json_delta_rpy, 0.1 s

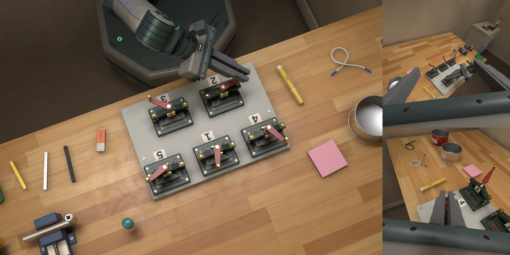R 510 -324 932, 75 30 -59, 37 -93 0, 7. L 599 -51 1322, 1 -89 -45, -89 -21 41, 128. Camera 673 -768 2064, -17 22 -96, 83 55 -2

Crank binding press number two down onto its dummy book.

{"right": {"position": {"x": 7.2, "y": -8.6, "z": 0.1}, "grip": 0.00}, "left": {"position": {"x": -0.2, "y": 0.4, "z": 0.1}}}
